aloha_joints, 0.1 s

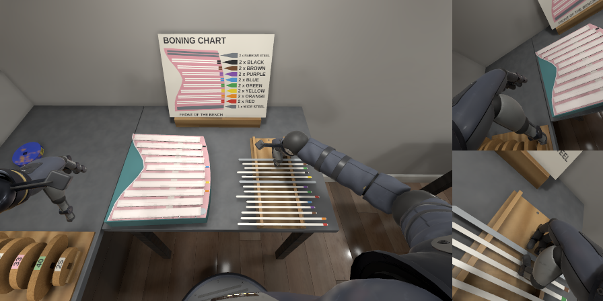R joints 24 43 -44 88 25 -61 50, 537 -305 773, -13 3 -99, 97 -22 -13, 3, tips 18 34 106, 18 61 108, 7 43 74, -10 40 66, -21 39 59. L joints 8 37 1 144 35 -107 30, 401 269 1034, 0 0 -100, -100 0 0, 96, tips 15 12 123, 21 -106 124, 4 -106 125, -13 -107 122, -28 -104 102. Torso joints 766. Base. Head -13 53. Camera 122 -16 1469, 58 -13 -80, -22 -98 0
[0.146, 0.653, 0.018, 2.511, 0.603, -1.862, 0.527, 1.00, 0.015, 0.012, 0.123, 0.021, -0.106, 0.124, 0.004, -0.106, 0.125, -0.013, -0.107, 0.122, -0.028, -0.104, 0.102, 0.424, 0.747, -0.771, 1.538, 0.439, -1.058, 0.879, 0.04, 0.018, 0.034, 0.106, 0.018, 0.061, 0.108, 0.007, 0.043, 0.074, -0.010, 0.040, 0.066, -0.021, 0.039, 0.059, 0.766, 0.000, 0.000, 0.000, -0.219, 0.932]

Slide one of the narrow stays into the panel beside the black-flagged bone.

[0.147, 0.653, 0.018, 2.511, 0.602, -1.863, 0.528, 1.00, 0.015, 0.012, 0.123, 0.021, -0.106, 0.124, 0.004, -0.106, 0.125, -0.013, -0.107, 0.122, -0.028, -0.104, 0.102, 0.413, 0.736, -0.763, 1.528, 0.370, -1.012, 0.910, 0.03, 0.018, 0.033, 0.107, 0.018, 0.061, 0.108, 0.007, 0.043, 0.074, -0.010, 0.040, 0.065, -0.021, 0.039, 0.059, 0.766, 0.000, 0.000, 0.001, -0.217, 0.931]
